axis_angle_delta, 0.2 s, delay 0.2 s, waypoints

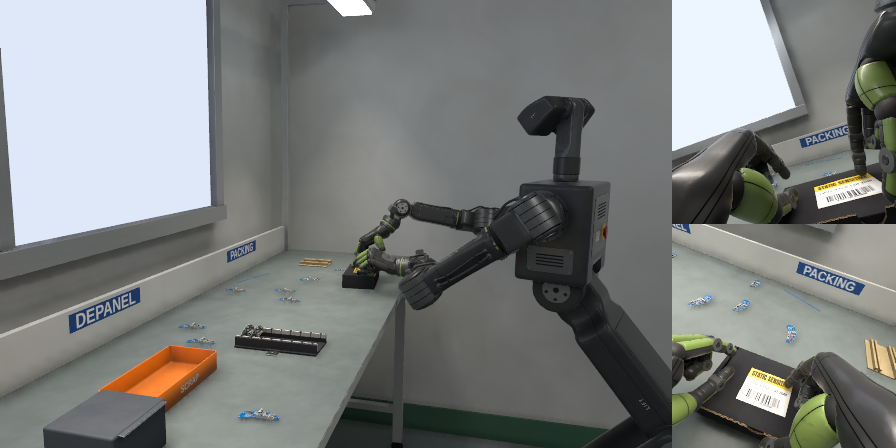R 635 -52 60, -20 32 -93, 92 40 -6, 42, tips 15 8 125, 14 88 126, 6 44 75, -10 40 66, -21 39 60. L 621 44 61, 83 8 -55, -47 -42 -78, 3, tips 16 -35 123, 15 -63 126, 7 -44 74, -10 -40 66, -22 -39 60. Base. Camera -273 1454 444, 57 -81 -14, -82 -57 1

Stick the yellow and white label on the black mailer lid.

right position: -1.8 2.9 -0.4; rotation: -0.44 0.89 -0.12 0.9; gripper: 4.1; thumb: 0.0 0.0 0.0; index: 0.0 -0.4 0.0; middle: 0.0 0.0 0.0; ring: 0.0 0.0 0.0; little: 0.0 -0.1 0.0
left position: 0.1 0.0 -0.3; rotation: 0.67 0.74 0.09 0.2; gripper: 1.7; thumb: -0.2 1.4 0.2; index: 0.0 0.0 0.0; middle: 0.0 0.0 0.0; ring: 0.0 0.0 0.0; little: 0.0 0.0 0.0
base: 0.0 0.0 0.0
